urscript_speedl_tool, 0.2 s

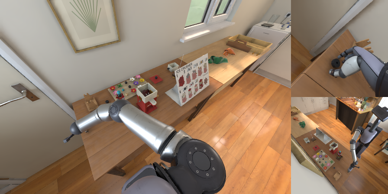R -408 667 282, 0 100 0, -58 0 82, 28, tips 13 11 104, 13 67 105, 5 36 62, -8 34 56. Base. Head -35 50. Camera 685, 0 77 64, 100 0 0

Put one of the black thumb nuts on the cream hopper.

speedl(in_tool([0.000, 0.003, 0.005, 0.00, 0.00, 0.00]), a=5)
rq_move(166)
set_thumb([0.000, 0.000, 0.000])
set_index([0.000, 0.000, 0.000])
set_middle([0.000, 0.000, 0.000])
set_ring([0.000, 0.000, 0.000])
set_base([0.000, 0.000, 0.00])
set_head([0.00, 0.00])
